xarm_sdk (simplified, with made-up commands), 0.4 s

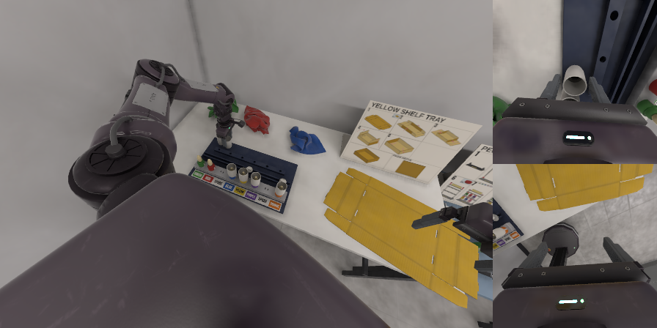R 452 -238 1140, 0 0 -100, 0 -100 0, 110. L 462 537 859, 0 0 -100, -93 -36 0, 56. Base. Head 44 57. Camera 106 50 1541, 39 38 -84, 69 -72 0
right.set_servo_cartesian([451.7, -238.5, 1140.0, 180.0, 0.1, 0.0])
right.set_gripper_position(850)
left.set_servo_cartesian([462.0, 536.7, 859.5, -180.0, -0.3, -68.9])
left.set_gripper_position(429)
base.move(0.0, 0.0, 0.0)
head.move(43.9, 57.0)

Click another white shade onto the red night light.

right.set_servo_cartesian([452.0, -238.5, 1139.9, 180.0, 0.1, 0.0])
left.set_servo_cartesian([461.8, 536.3, 859.1, -180.1, -0.3, -69.4])
left.set_gripper_position(120)
base.move(-0.1, 0.1, 0.0)
head.move(43.8, 57.0)
